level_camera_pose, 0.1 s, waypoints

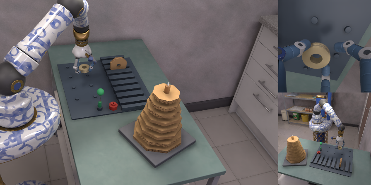R -175 996 1363, 2 100 1, -100 2 -7, 52, tips 0 -37 147, 24 14 144, -31 21 146. Base. Camera 1091, 7 63 77, 99 -11 0
R456749591502600501400502493052t500500500i500500500m500500500 B500500500

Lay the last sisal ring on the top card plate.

R461746587503600500400503502037t500505498i501501500m504491498
